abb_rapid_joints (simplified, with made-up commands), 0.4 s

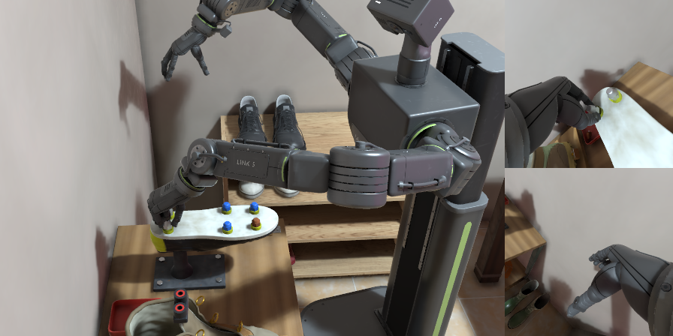R joints 146 69 -123 112 91 -73 41, 492 -316 308, 0 0 -100, 100 0 0, 81, tips 13 -10 103, 18 89 104, 3 90 105, -11 90 102, -24 88 86. L joints 116 28 -120 90 84 -47 53, 616 80 179, 1 0 -100, -96 27 -1, 6, tips 15 -27 104, 14 -53 107, 6 -38 53, -9 -36 47, -18 -35 43. Torso joints 651. Base. Camera 692 971 963, -22 -77 -59, -96 28 0
T_ROB_R: MoveAbsJ [146.4,68.7,-123.5,111.5,90.9,-73.2,40.6], v10, fine, tool0;
T_ROB_R: g_MoveTo 80.6;
T_ROB_R: Set_thumb [12.5,-10.4,103.3];
T_ROB_R: Set_index [17.7,89.0,104.3];
T_ROB_R: Set_middle [3.3,89.6,105.3];
T_ROB_R: Set_ring [-10.5,89.9,102.2];
T_ROB_R: Set_little [-23.7,87.8,85.8];
T_ROB_L: MoveAbsJ [116.4,27.7,-120.0,90.2,83.9,-47.0,52.6], v10, fine, tool0;
T_ROB_L: g_MoveTo 6.1;
T_ROB_L: Set_thumb [15.5,-26.5,104.4];
T_ROB_L: Set_index [13.6,-52.9,106.7];
T_ROB_L: Set_middle [5.8,-37.6,52.9];
T_ROB_L: Set_ring [-8.9,-35.6,47.3];
T_ROB_L: Set_little [-18.4,-35.0,42.9];
Set_torso [651.4];
Set_base [0.0,0.0,0.0];

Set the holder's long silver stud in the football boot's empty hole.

T_ROB_L: MoveAbsJ [116.3,28.4,-120.1,90.4,83.9,-47.0,52.1], v10, fine, tool0;
T_ROB_L: g_MoveTo 12.3;
T_ROB_L: Set_thumb [15.0,-20.8,104.4];
T_ROB_L: Set_index [13.6,-58.1,105.2];
T_ROB_L: Set_middle [5.8,-37.1,53.6];
T_ROB_L: Set_ring [-8.6,-35.4,47.2];
T_ROB_L: Set_little [-18.2,-34.5,43.8];
Set_base [0.0,-0.1,0.0];
